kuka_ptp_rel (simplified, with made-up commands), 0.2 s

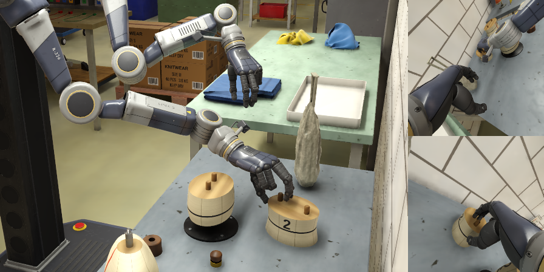R joints -11 32 -26 41 -60 -45 93, 668 -98 73, 45 -16 -88, 83 -30 47, 48, tips 15 15 125, 24 78 125, 7 79 125, -10 40 66, -21 39 59. L joints -35 34 62 95 10 -97 -69, 511 160 210, 6 -6 -100, -69 71 -9, 66, tips 15 -6 124, 24 -87 126, 6 -87 125, -10 -40 66, -21 -39 60. Torso joints 522. Base. Camera 844 -1123 659, -30 87 -39, 95 33 0

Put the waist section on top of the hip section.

R: PTP_REL {A1 -0.05, A2 0.10, A3 -0.03, A4 -0.28, A5 -0.08, A6 0.06, A7 0.23}
R: GRIP(31.5)
R: SET_thumb({thumb_x -0.1, thumb_y 11.7, thumb_z 0.0})
R: SET_index({index_x 0.0, index_y -10.1, index_z 0.0})
R: SET_middle({middle_x 0.0, middle_y -10.0, middle_z 0.0})
L: GRIP(66.4)
